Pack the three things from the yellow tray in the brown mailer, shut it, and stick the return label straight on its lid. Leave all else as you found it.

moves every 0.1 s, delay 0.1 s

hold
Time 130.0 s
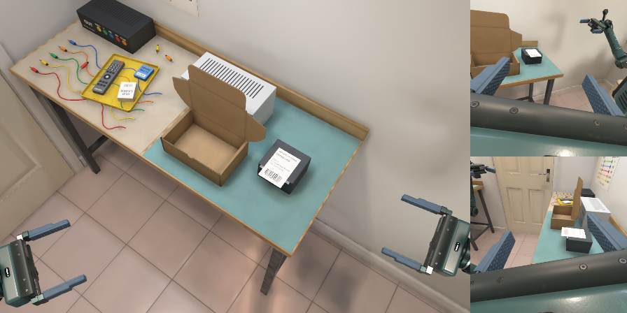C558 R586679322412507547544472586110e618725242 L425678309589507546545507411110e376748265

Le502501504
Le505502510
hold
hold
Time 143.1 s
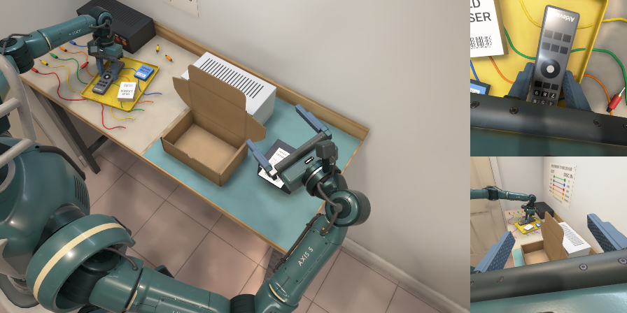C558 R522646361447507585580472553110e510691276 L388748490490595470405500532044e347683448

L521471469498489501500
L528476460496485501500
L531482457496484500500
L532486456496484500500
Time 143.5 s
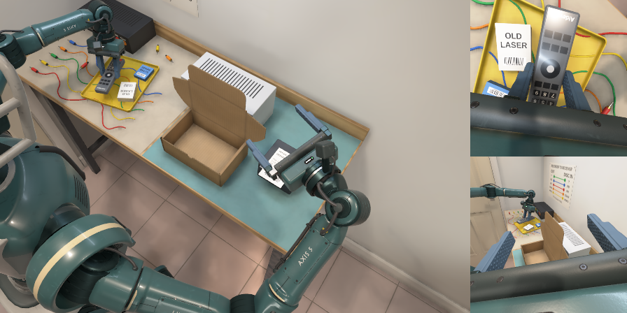C558 R522646361447507585580472553110e510691276 L396736479494594467402500518044e343680448

L532486456496483500500
L533486456496483500500
L534488457496483499500e503499501
L536489458497483499500
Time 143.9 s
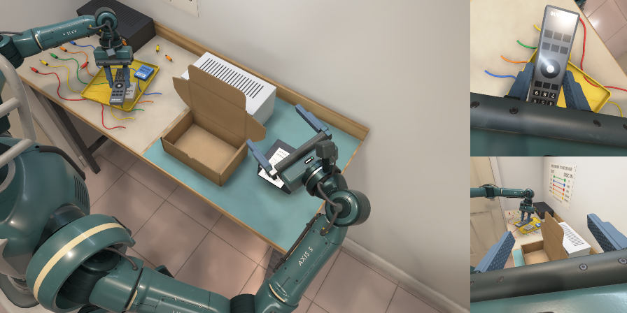C558 R522646361447507585580472553110e510691276 L410730461503593462400500494044e341681447

L537490459498483500500
L538491461499483501500
L539493462499483501500
L541494463500483501500
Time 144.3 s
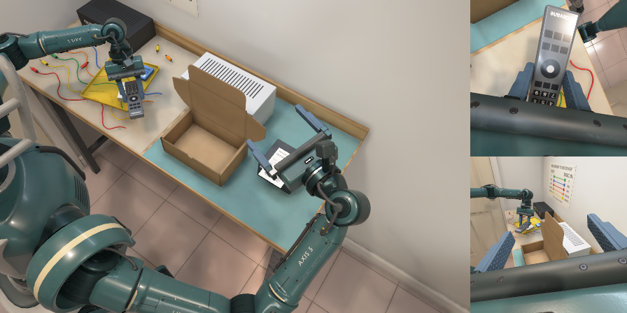C558 R522646361447507585580472553110e510692276 L426726443513592462405500469044e346681448

L542496465501483501500
L543498467502482501500
L543499468502482501500
L543500469502483502500
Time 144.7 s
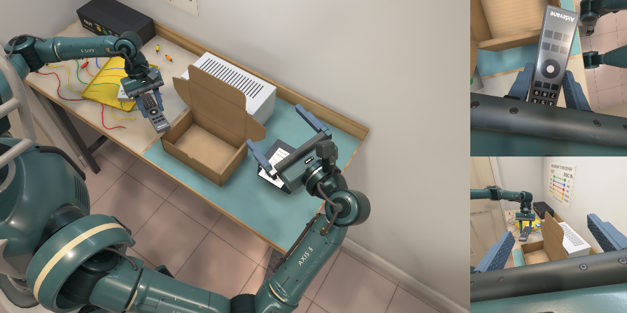C558 R522646361447507585580472553110e510692276 L444725428520592467416499446044e358682448

L545501470503483502500
L545501471504483502500
L543501472503484502500
L535500477502487501500
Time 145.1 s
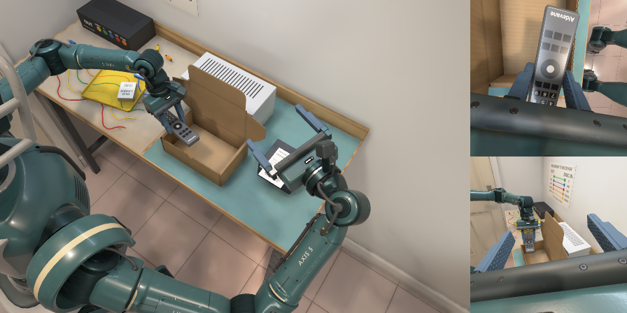C558 R522646361447507585580472553110e510692276 L463725415524594476431499427044e377682445

L525501483502490501500
L513500492
L504499497500498500500
hold
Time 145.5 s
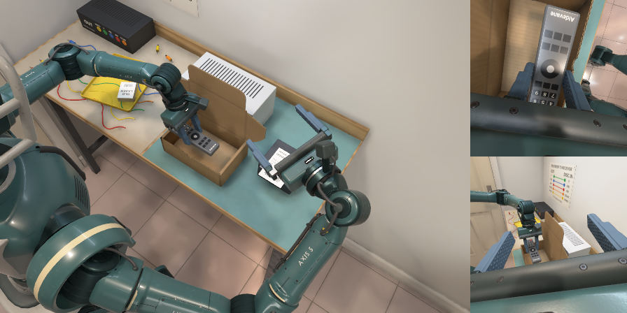C558 R523646361447507585580472553110e510692276 L474725408525595482443500418044e389680440

hold
L502510500
L504521499
L506532497
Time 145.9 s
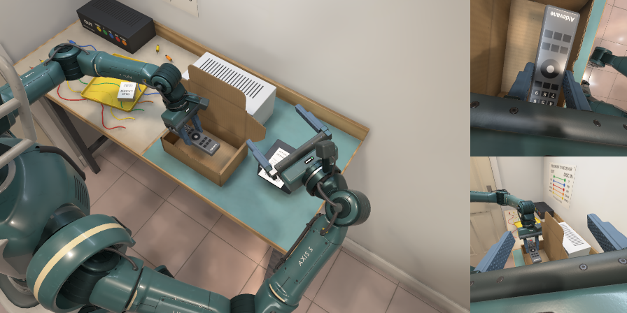C558 R522646361447507585580472553110e510692276 L475726408525595482443500418044e390681440

L506538497
L505536498
L503528498
L502521499
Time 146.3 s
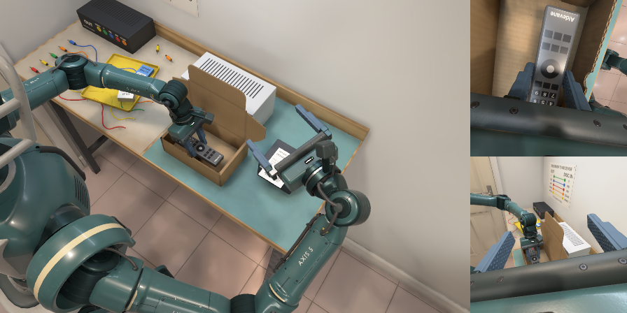C558 R523646361447507585580472553110e510692276 L477741407525595482443500418044e391688437

L501518500
L500512500
L500505500500500500510
L500501500500500500509
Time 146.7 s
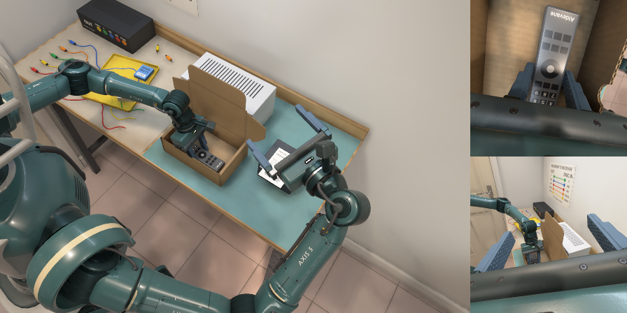C558 R522646361447507585580472553110e510692276 L477749406525595482443500418044e391692436

hold
hold
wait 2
L498489502
L495476503
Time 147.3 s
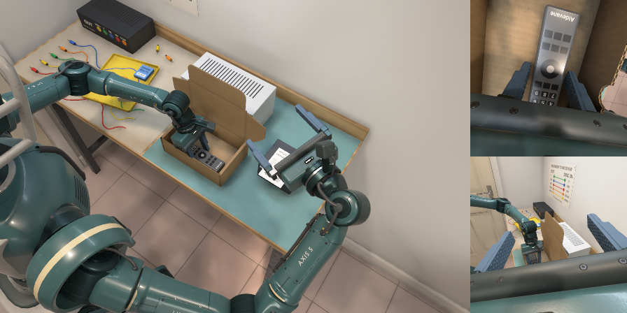C558 R522646361447507585580472553110e510692276 L477749406525595482443500418053e391692436

L492461505
L489454508500499499540
L481460516499497496500
L472473524497495492500
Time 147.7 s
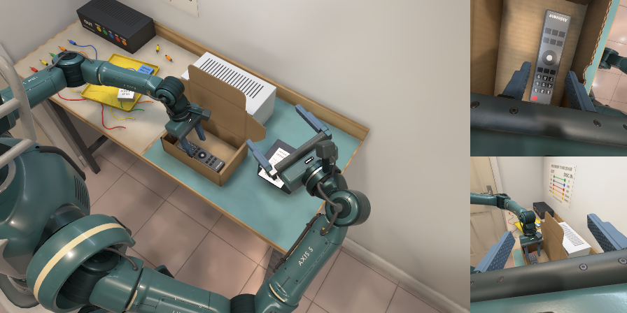C558 R523646361447507585580472553110e510692276 L474735409526595482444500417055e388685440

L465487531495493489500
L462496534494491487500e430504515
L462500535494491487500
L462501535494491488500
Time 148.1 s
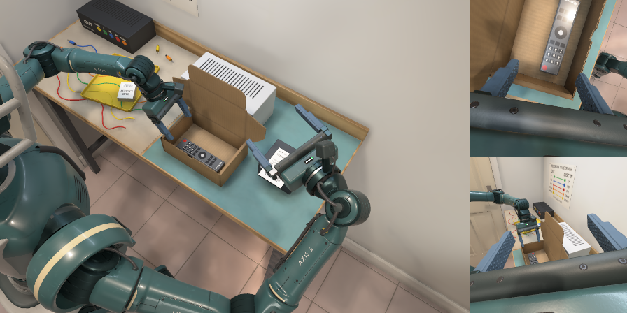C558 R522646361447507585580472553110e510692276 L460727421542589481452503412091e365685447

L462501536495491490500
L462501536496491492500
L461501536496491494500
L460501536497491496500
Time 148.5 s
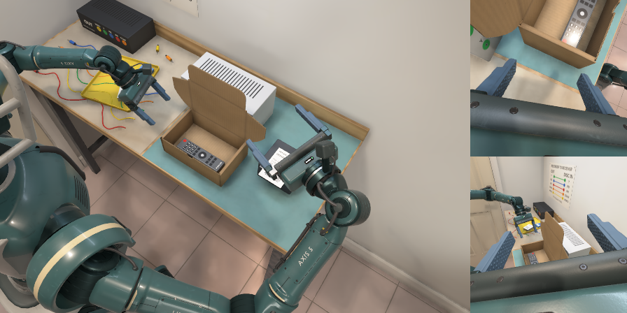C558 R522646361447507585580472553110e510692276 L444727436558580482466504406093e337685446

L460502537498491499500
L459503537499491501500
L459503537499491503500
L458503537500491505500
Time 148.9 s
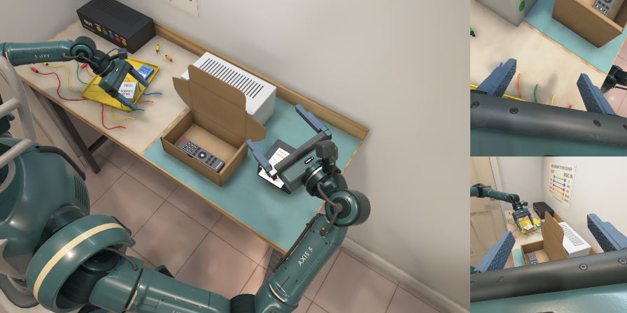C558 R522646361447507585580472553110e510692276 L426728452562577488479502402093e319681440

L459502537500491506500
L460503535500491506500
L466503529500492505500
L475502522500494504500
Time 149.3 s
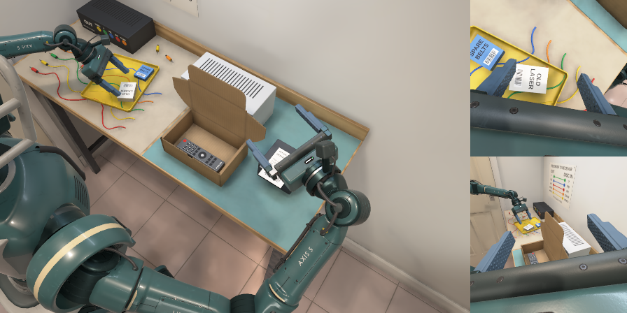C558 R522646361447507585580472553110e510692276 L408729467557582495492500400093e310676436

L487501512
hold
L500500500
hold
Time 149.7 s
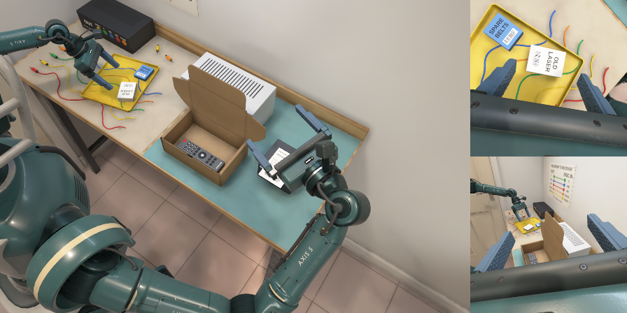C558 R522646361447507585580472553110e510692276 L401729473555584498497500400093e308674434

hold
hold
L503508501
L506517501
L509525500
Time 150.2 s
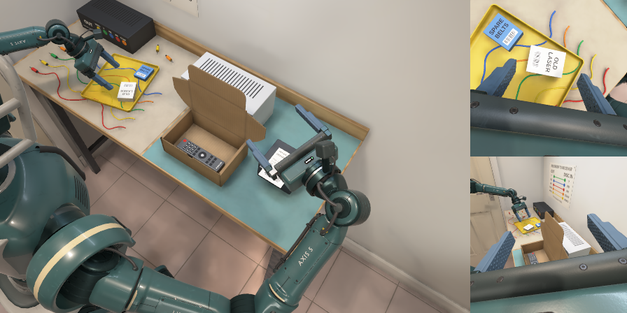C558 R522646361447507585580472553110e510692276 L402730473555584499497500400093e309675435

L510529500500499500500
L510527501
L509521500e510506505
L507517500
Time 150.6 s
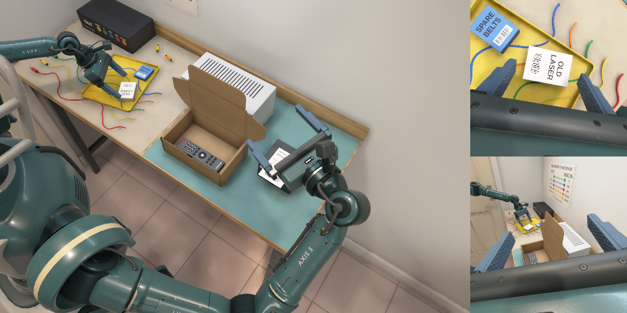C558 R522646361447507585580472553110e510692276 L406742473555584498497500400093e313679437

L507514500500500500478
L504510500
L503505500
hold
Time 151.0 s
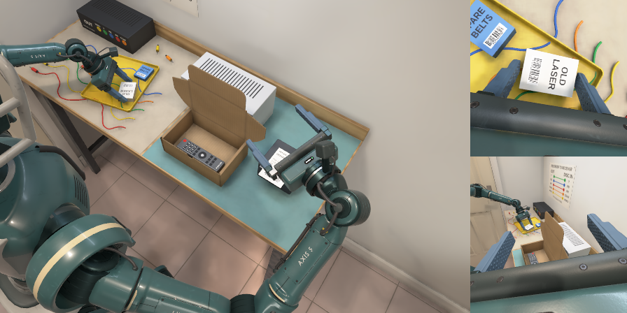C558 R522646361447507585580472553110e510691276 L408748473554584498497500400078e316681438

hold
hold
L501489499500499500496
L505477495501498500500
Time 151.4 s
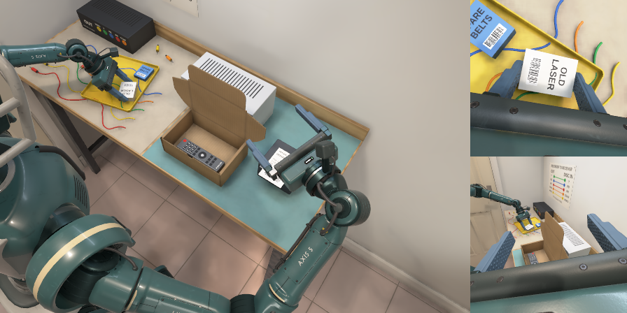C558 R522646361447507585580472553110e510691276 L409748473554584498498500400074e316682438

L515469486501493499500
L526469476500488498500
L534473470501484497500
L537477467501482497500
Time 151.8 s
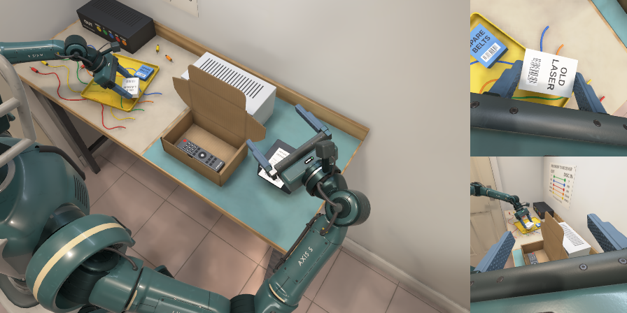C558 R522646361447507585580472553110e510691276 L417735466556583506510501401074e316679438

L538481465500482498500
L538483466500482498500
L539485466500481498500
L538487466500481498500e554515512
